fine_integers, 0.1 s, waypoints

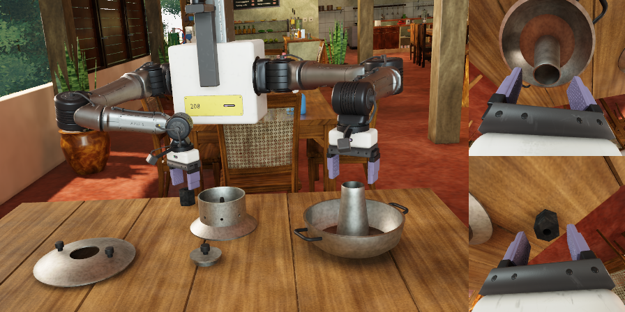R 355 -14 69, 0 0 -100, -48 -88 0, 66. L 560 484 176, 0 0 -100, -31 -95 0, 80. Base. Camera 1611 530 526, -92 -28 -27, -27 96 -7
35505,-1396,6941,-30425,7811,34,6557,55991,48443,17560,-30974,4997,-2,8000,0,0,0

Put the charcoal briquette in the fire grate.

35505,-1396,5441,-30415,7694,16,6557,55928,48380,17591,-31018,4826,21,8000,6,4,-3
